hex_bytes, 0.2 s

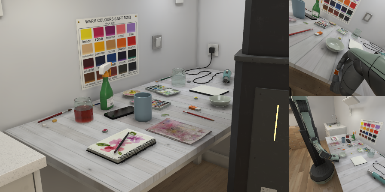R 503 555 1498, -14 98 -12, -70 -1 71, 12, tips 23 34 128, 24 77 130, 8 52 90, -13 49 80. Base. Camera 557, -1 31 95, 100 2 0

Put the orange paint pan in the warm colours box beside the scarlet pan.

800800800800800800F437FA81A8008007EA805800800800800800800800800800
